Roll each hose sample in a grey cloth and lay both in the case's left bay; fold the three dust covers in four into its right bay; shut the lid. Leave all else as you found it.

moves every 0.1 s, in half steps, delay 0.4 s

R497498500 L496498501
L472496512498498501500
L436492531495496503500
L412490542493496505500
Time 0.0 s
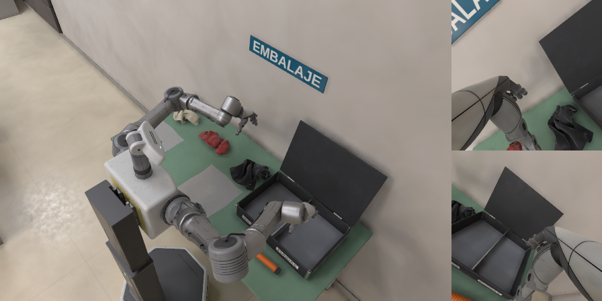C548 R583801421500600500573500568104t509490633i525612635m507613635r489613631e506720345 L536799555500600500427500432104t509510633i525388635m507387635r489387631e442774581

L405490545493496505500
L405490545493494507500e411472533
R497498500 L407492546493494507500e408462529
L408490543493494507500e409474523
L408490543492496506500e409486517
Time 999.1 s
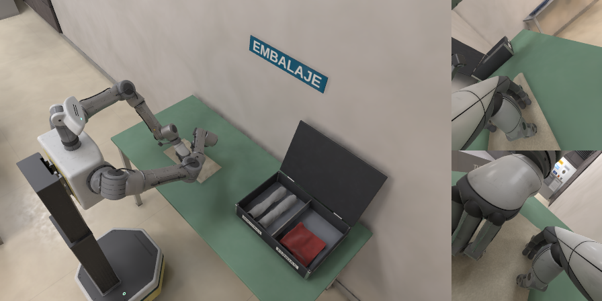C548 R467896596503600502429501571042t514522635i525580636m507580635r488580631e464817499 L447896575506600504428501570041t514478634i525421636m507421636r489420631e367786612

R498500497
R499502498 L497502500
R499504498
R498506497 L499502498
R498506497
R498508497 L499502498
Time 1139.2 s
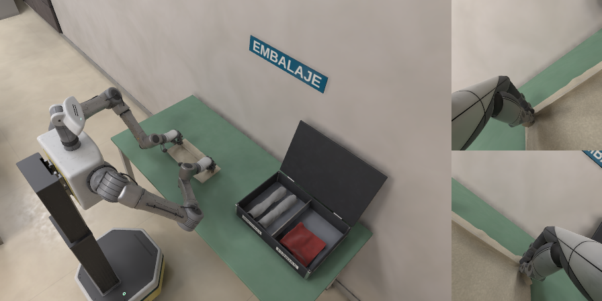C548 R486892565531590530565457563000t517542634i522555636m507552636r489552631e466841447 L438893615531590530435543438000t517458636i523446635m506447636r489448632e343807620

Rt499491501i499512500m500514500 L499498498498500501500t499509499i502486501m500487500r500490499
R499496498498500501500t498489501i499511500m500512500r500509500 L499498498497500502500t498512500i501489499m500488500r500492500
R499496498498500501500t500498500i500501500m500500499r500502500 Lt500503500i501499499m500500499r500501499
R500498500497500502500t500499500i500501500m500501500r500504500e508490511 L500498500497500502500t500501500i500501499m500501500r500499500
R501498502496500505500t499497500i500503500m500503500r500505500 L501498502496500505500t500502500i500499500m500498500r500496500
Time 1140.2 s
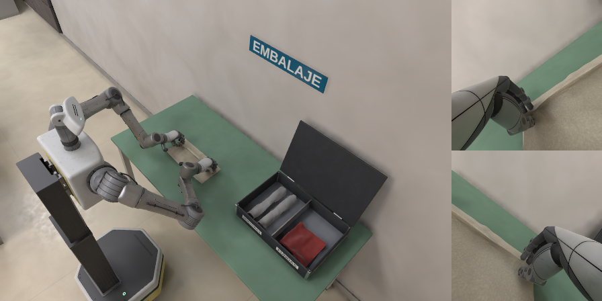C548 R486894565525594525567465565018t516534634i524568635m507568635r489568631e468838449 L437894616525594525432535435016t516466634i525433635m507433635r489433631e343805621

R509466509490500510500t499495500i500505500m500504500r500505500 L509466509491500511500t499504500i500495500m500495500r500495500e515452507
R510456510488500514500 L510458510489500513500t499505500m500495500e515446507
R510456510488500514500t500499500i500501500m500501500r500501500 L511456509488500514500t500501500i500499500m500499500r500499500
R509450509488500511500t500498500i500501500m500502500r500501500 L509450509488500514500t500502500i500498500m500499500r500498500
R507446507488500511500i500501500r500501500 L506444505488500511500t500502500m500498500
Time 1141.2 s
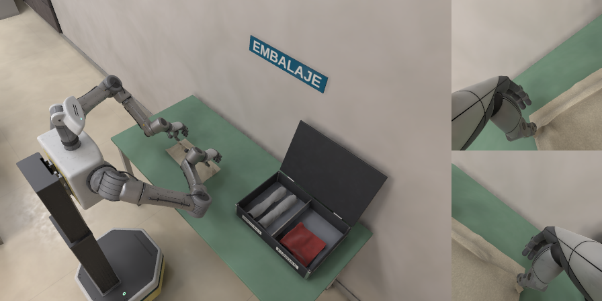C548 R490880568508599509571488569040t514523634i525579635m507579635r489579631e478821458 L441879618509599508428512431040t514477634i525421635m507421635r488420631e347782623

R500484500 L500484500
hold
hold
hold
hold
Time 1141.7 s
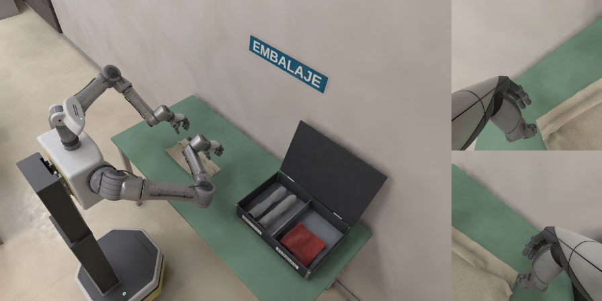C548 R491868569500600500572500570041t514522634i525579635m507579635r489580631e481811461 L442868620500600500428500430041t514478634i525421635m507420635r488420631e349770623

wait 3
R488516501t500501500m500499500r500499500 L499516491501502502500t500499500i500501500m500501500r500501500
R478534501499500498500t501504500i500496500m500496500r500496500 L498534484t501496500i500504500m500504500r500504500
R476540500496500498500t501505500i500495500m500495500r500495500 L497542482501500504500t501495500i500505500m500505500r500505500
R477540502496500498500 L497542482i500505500m500505500r500505500
R478540501496500498500t500504500m500499500r500498500 L497540482502500503500t500497500i500502500m500501500
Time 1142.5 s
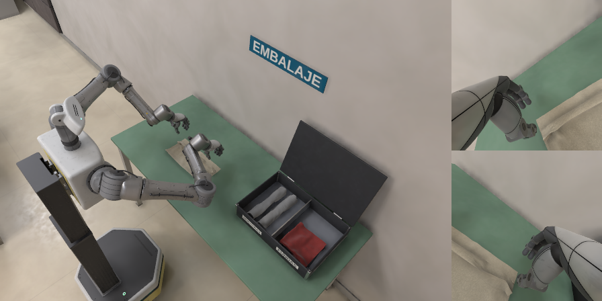C548 R490869569500600500572500569041t514522634i525579635m507579635r489580631e481812462 L442869619500600501428500431041t514478634i525421635m507421635r488420631e350771622

R477540499t501511498i499494499m500497499r500499500 L496540481502500503500t501488498i499506499m500503499
R477538499498500497500t500499500i500499500m500499500e488520514 L496540481502500503500t500499500i500501500m500501500e522530487
R476536500t500498500 L496538481t500495499i499504499m500503499e521524488
R486522500499500498500 L499522488501500502500t499506501i500497500m500499500e511518492
L499506496e507508495
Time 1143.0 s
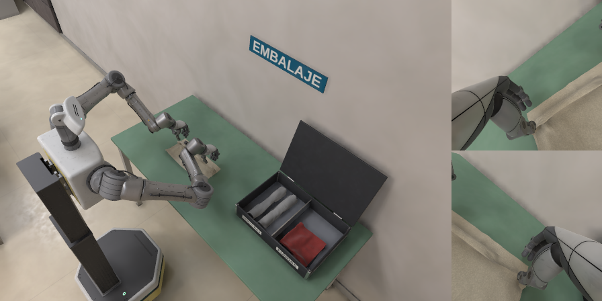C548 R484881569501600497572501569028t515530634i525574635m507574635r489575631e477820464 L441881615496600502428498431028t515471634i525427635m507426635r488426631e354780621

Lt499504501
hold
R499498498 L497500500
R499510498 L497510500
R498522497 L496520498
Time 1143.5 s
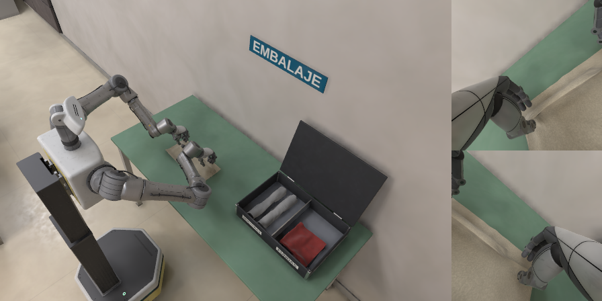C548 R481886569503600496572501569029t515528634i525573635m507574635r489575631e476822466 L441886612495600502428498431030t515472634i525426635m507426635r488426631e357783619

R498526497498500501500 L498524497
R499524498 L498526497
R498524497 L498526497
R498524497 L496524498500500497500
R498514497 L497512500
R497502500
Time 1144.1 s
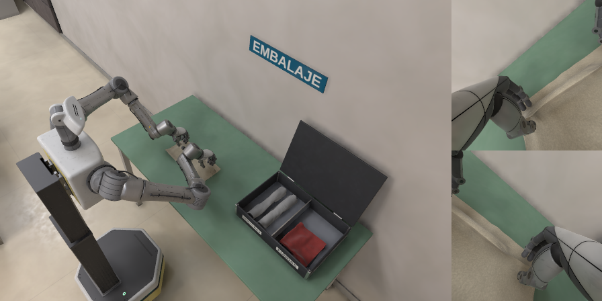C548 R482891569502600495572502569029t515528634i525573635m507574635r489575631e474825466 L441891612495600502428498431030t515472634i525426635m507426635r488426631e357788618

hold
hold
hold
R499500498 L499500498
hold
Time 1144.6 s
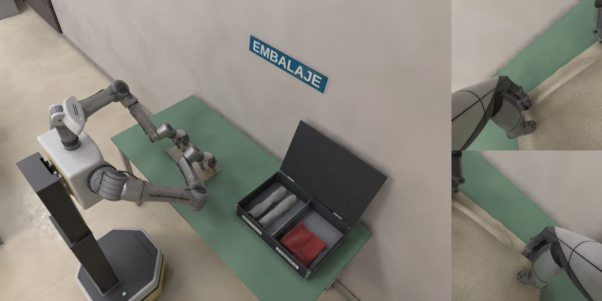C548 R481895569502600495572502569029t515528634i525573635m507574635r489575631e473827466 L441895612496600503428499431030t515472634i525426635m507426635r489426631e356791618

R499502498 L499502498
R499504498 L497502500
R499504498 L497502500
R499504498 L499502498m500500501r500499500
L499502498
R498504497 L497502500
hold
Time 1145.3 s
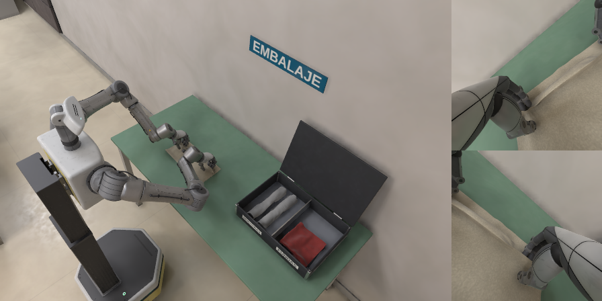C548 R481896569502600495572502569029t515528634i525573635m507574635r489575631e473827466 L441896612496600503428499431030t515472634i525426635m507426635r489426631e356792618

Li500500501
L499502498
Ri500501501 Lm500501500
Li501500500
R499504498t500497501i500504501m500503500r500502500 Lt500502500i501498500m500498500r500496500
R500504500 L500502500i501497500m500497500r500495500
R501504502i501506500r500502500 L501502502i500497500
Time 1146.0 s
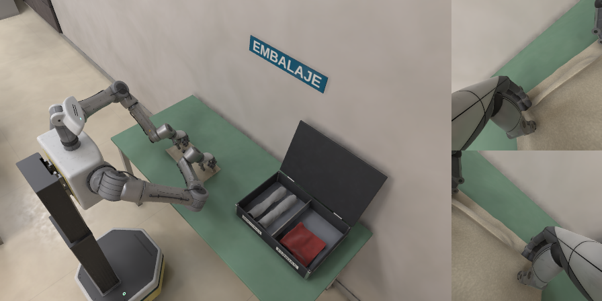C548 R481896569502600495572502569029t515528634i525573635m507574635r489575631e472828466 L441896612496600503428499431030t515473634i524427636m507426635r489426631e356793618

R504504502t500497500i501509500m500503500r500503500 L502502503t499503500i500494500m499495500r500494501
R504502502t500499499i501507500m500501500r500501500 L503502505t500502500i500496500m499497500r500496501
R502502503t499496499i501510500m500504500r500504500 L503502505t499505500i500492500m499493500r500493501
R502504503t500499500i501506501m500502500r500501500 L502500503t500502500i500495501m500496501r500497500
R502502503t499496500i500510501m499505500r500504500 L502500503t499504500i500492501m500493501r500497500
R504502502m499504500 L502502503t500502499i500495500m501497500r500501499
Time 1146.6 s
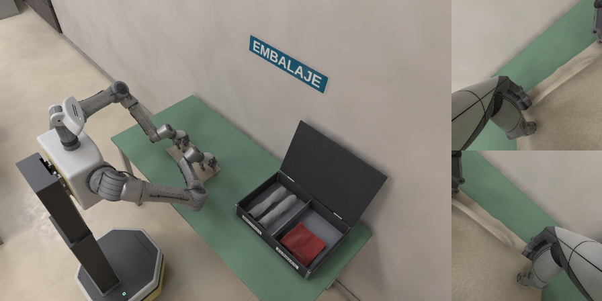C548 R482897569502600495572502569036t514524635i525576635m507577635r489578631e472828467 L441896612496600503428499431036t514475634i525424635m506423635r489421631e357793618

R504504502t499494500i500511500m500506500r500506500 L502502503t499505500i500492500m501494500r500498500
R502504503t500498500i500507500m500501500r500502500 L502502503t500502500i500495500m501497500r500500499
R502502503t499496500i500509500m500503500r500505500 L502502503t499504500i500493500m500494500r500496500
R501502502t499496500i500508500m500503500r500504500 L502502503t499505500i500493500m500494500r500496500
Rm500504500r500504500 Lt499504500m500494500
